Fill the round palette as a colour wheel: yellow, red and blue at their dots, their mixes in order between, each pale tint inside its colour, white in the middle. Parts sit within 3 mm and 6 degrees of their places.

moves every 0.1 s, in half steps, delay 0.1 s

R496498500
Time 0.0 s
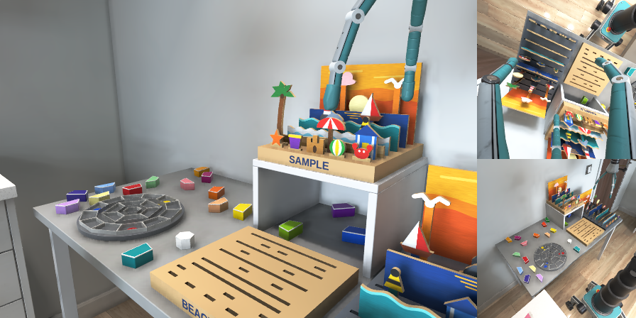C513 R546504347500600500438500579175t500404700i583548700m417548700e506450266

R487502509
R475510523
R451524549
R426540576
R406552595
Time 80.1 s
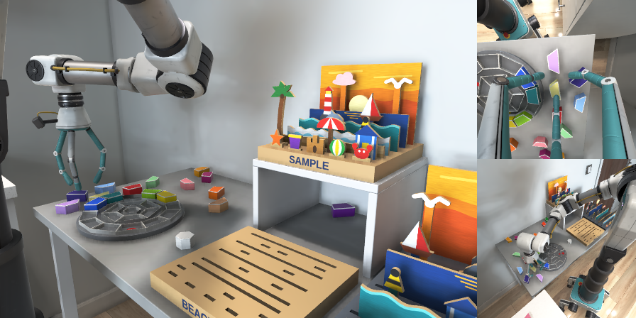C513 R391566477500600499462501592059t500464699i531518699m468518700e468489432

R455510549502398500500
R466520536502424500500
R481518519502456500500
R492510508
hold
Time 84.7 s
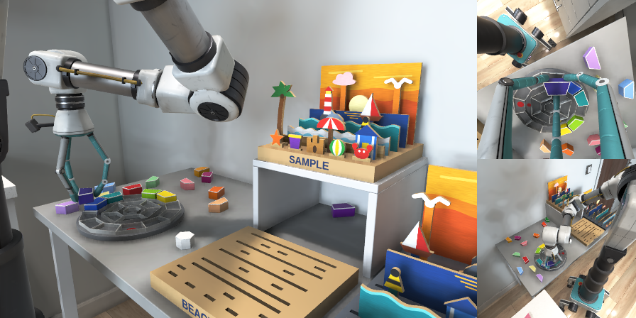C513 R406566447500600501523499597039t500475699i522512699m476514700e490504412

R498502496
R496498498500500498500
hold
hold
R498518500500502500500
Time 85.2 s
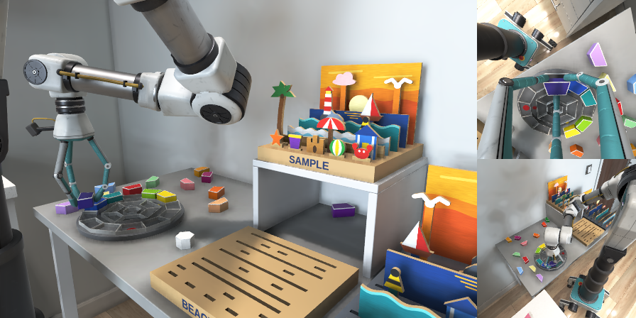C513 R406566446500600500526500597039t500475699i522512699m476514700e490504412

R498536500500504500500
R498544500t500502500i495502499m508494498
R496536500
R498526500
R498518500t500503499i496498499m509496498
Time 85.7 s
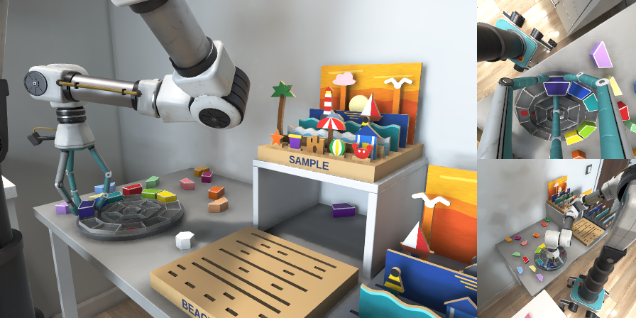C513 R406573446500600500528500596039t500475699i521512699m475514700e489506410

R498510498
hold
hold
hold
Rt500501500i498500500m504497499
R498500498t500499500i500501500m501500500
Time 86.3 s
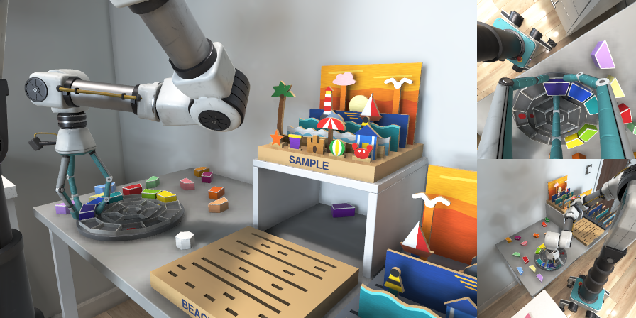C513 R406575446500600501528499596038t500475699i521511698m475514700e489507410

R498496498i501501500m499501500
R498490498t500498500i502501500m499501500
R498474498t500498500i503501500m499501500
R498458502t500497500i503502500m498501500
R501452518500492500500t500494500i506504500m496502499
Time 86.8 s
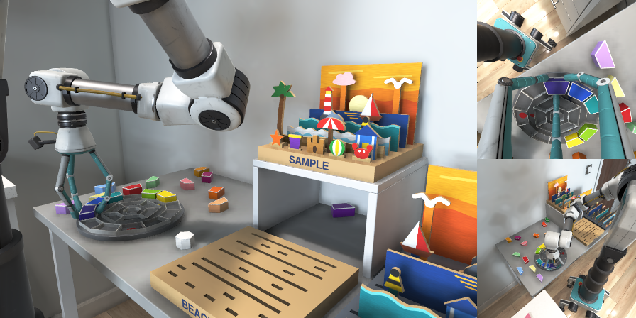C513 R406573446500600500528500596044t500473699i523512698m473515700e490506410

R508454541500480500500t500494501i505504501m497502500
R516470575500462500500i504503501m499501500e509448545
R522484605500446500500e507436552
R527492628500436500500t500499500
R528496636500430500500
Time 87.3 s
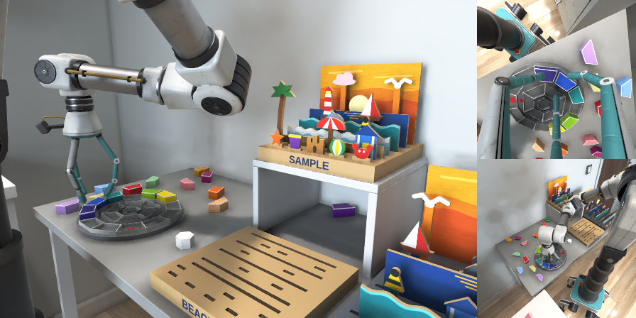C513 R409566459500600500505500600055t500466700i529516699m470517700e490496419

R530496638500430500500
R530496638500428500500
R530496636502430500500
R527500630502434500500
R522510603502446500500
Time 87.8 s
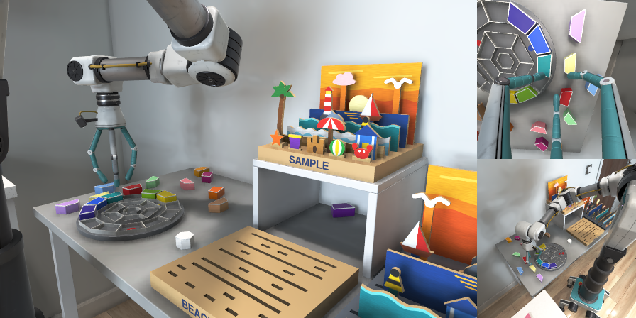C513 R415566487500600499457501590055t500466700i529517699m470517700e484484430

R516520575502460500500
R510518541502476500500
R503510518
hold
hold
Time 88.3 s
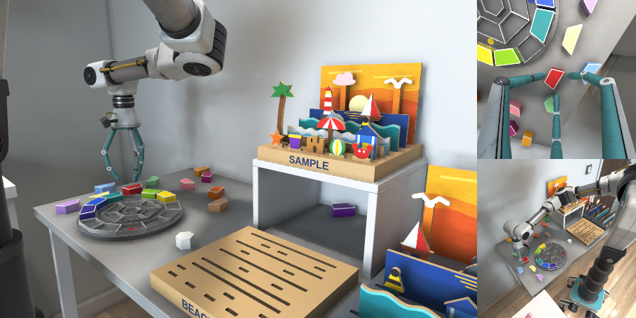C513 R418569500500600500437500578055t500466700i529517699m470517700e480482432

hold
R498524500t500498500i502502500m498501500e494504500
R500546500500498500500
R500556500
R498546500
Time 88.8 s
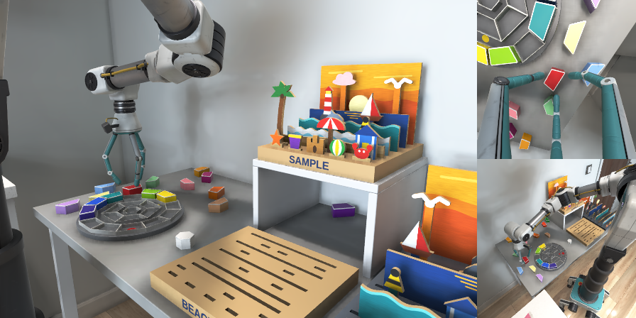C513 R419575500500600500437500578059t500464700i531518699m469518700e478484432

R498528500
hold
hold
hold
hold
Rt500506500i496497500m505497500
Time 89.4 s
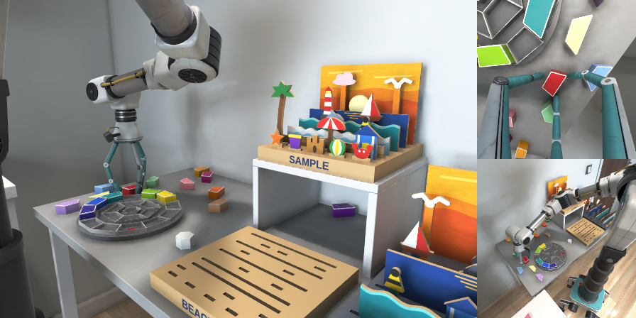C513 R419578500500600500437500577059t500464700i531518699m469518700e477486432

Rt500511500i491494500m510494500
Rt500512500i490494500m511494500
Rt500502499i498499499m503498499
Rt500505498i495496498m505496498
hold
R498486498t500507499m505495499
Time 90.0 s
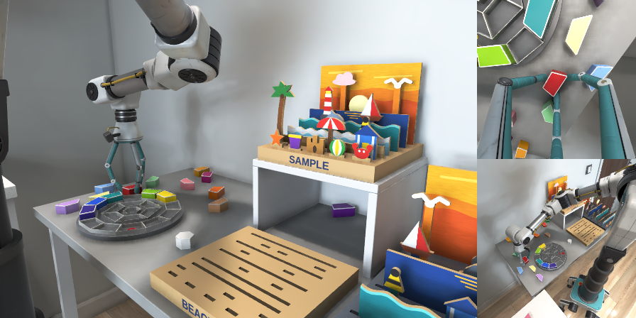C513 R419578500500600500437500577041t500472699i523514699m478514699e477486432

R498462498
R500438492500492500500t500506499i497496499m503496499
R503424476500476500500m503495499
R511424453500450500500
R518434423500418500500i498495500e581460485
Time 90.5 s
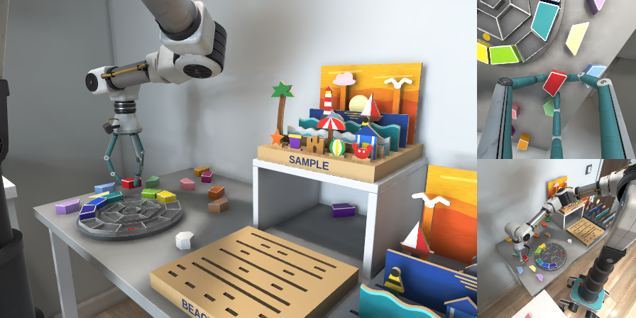C513 R420568497500600500428500570040t500472699i522514699m478513699e483481432

R526450399500396500500e591458477
R529472385498382498500
R531488384498378498500
R529496383498378500500
R529498383498378500500m502495499
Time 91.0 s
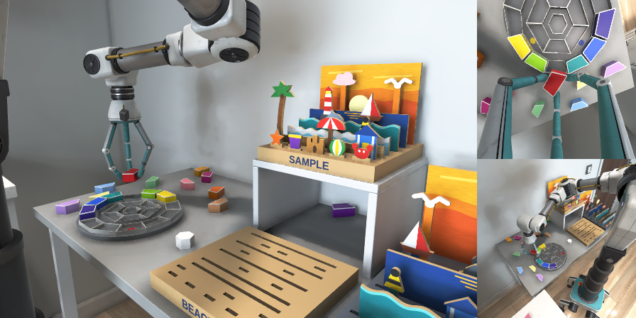C513 R425562478500600501400500505040t500472699i522513699m478513699e502474425

R529498383498378500500
R529498383498376500500e562462466
R529498383498376500500
R529498383498376498500
R529498383498378498500
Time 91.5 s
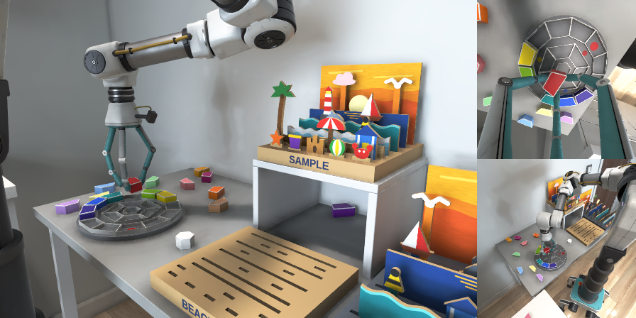C513 R432562454500600500433500426040t500472699i522513699m478513699e515468418

R529500385498378500500
R529506387498380500500
R524514401498394500500
R518524423498418500500
R511526451498448500500
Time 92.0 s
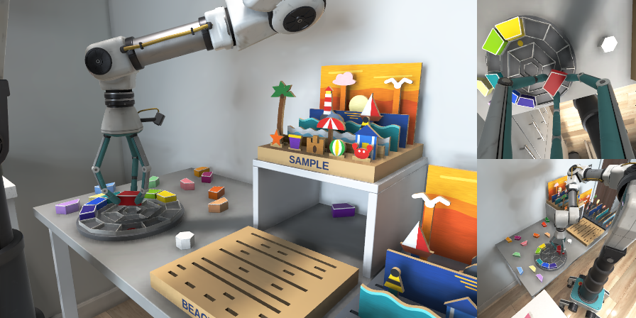C513 R438564430500600500515500401040t500472699i522513699m478513699e523463411

R503518474498472500500
hold
hold
hold
hold
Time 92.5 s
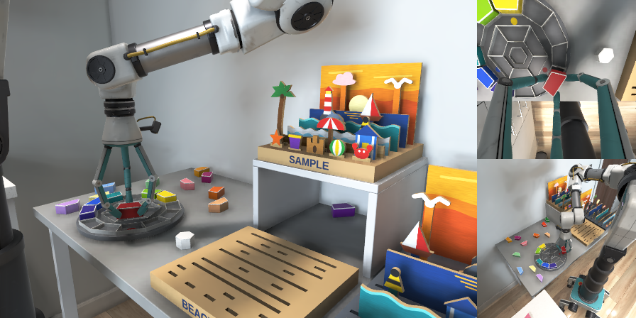C513 R439566427500600499527499404040t500472699i522513699m478513699e523464410

hold
hold
R498498500
R498498502
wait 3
R498518498502502500500
R496534498
R496542496
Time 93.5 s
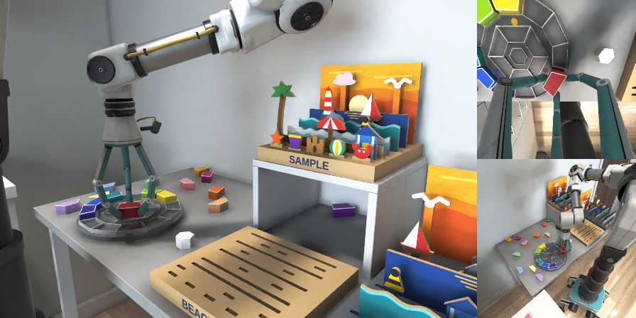C513 R439568427500600500526500403040t500472699i522513699m478513699e523466410

R496534498
R498526500
R498518500
R498510500
hold
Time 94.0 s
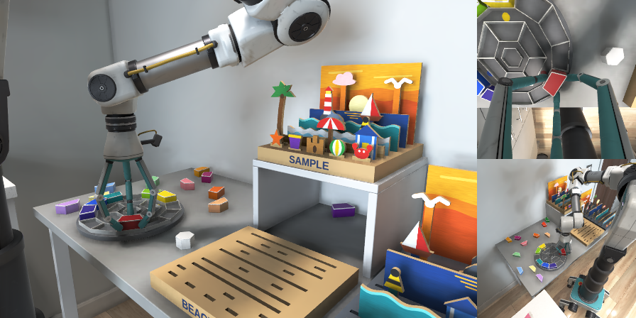C513 R439574427500600500526500403040t500472699i522513699m478513699e522469409

hold
Rt500504499i499496499m501496499
R498500498t500502500i500499500m500499500
R498496498t500499500i501500500m500501500
R498490498t500499500i501501500m499501500
R498474498t500499499i502501500m498501500
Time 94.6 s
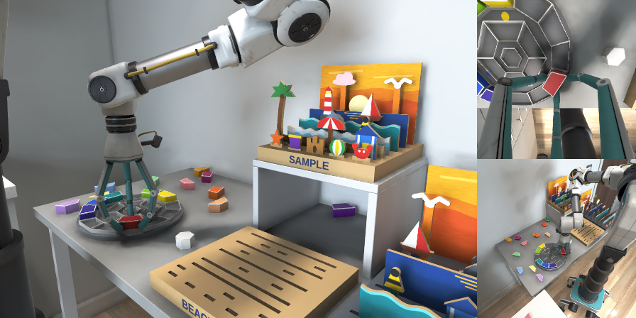C513 R439574427500600500526500403042t500471700i523513699m478514699e522469409

R500458502500502500500t500498500i503501500m497501500
R509452517500510498500t500495500i506503500m494503500
R526456538500520498500
R550468571500538500500t500498500m496502500
R572482600500552500500
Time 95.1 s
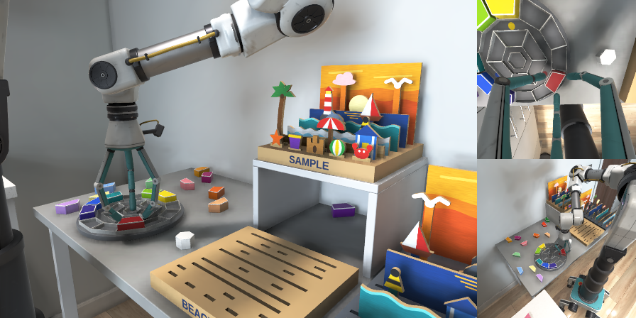C513 R442567431500600500519500402054t500466699i529517699m472517699e525463408

R587492619500564500500
R591496627500568500500e517476485
R593498630500570500500
R593498630502568498500
R593498630502568498500
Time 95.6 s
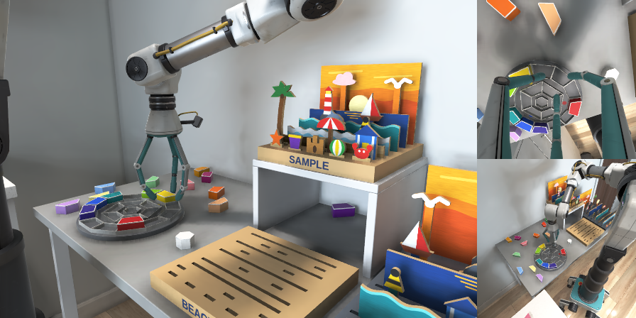C513 R460566455500600499474499404055t500466699i529517699m471517699e528458406

R593496630502568498500
R591496627502568500500e483500523
R585498619502566500500e476500531
R571508596502554500500e474508531
R550518571502538498500
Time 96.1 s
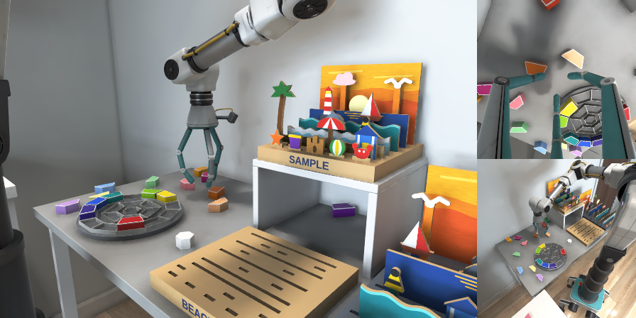C513 R479566482499600499432499427055t500466699i529517699m471517699e524458411

R528518538500522498500
R511510517
hold
hold
hold
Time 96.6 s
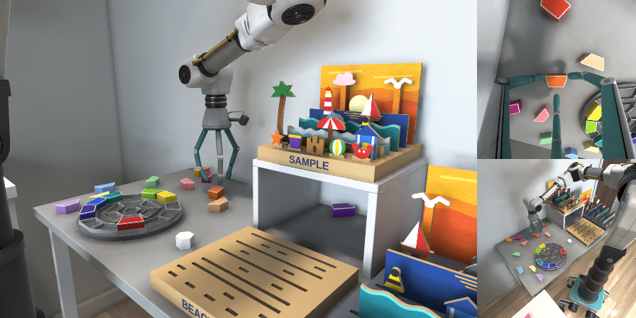C513 R484569489500600500423500437055t500466699i529517699m471517699e522460413

hold
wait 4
R498522498t500498500i502501500m498501500
R498546498
R498556498
R498546500
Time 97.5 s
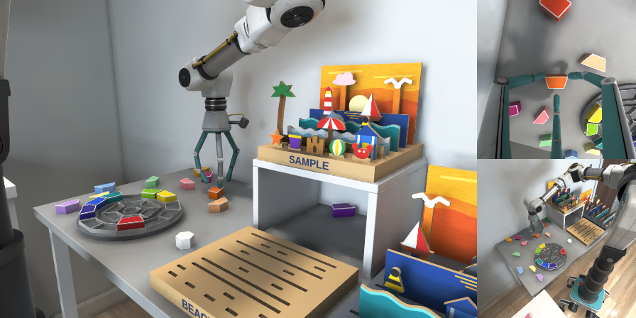C513 R484573489500600499423500436058t500464699i531518699m469518699e520464413

R498526498
R498510498
hold
hold
hold
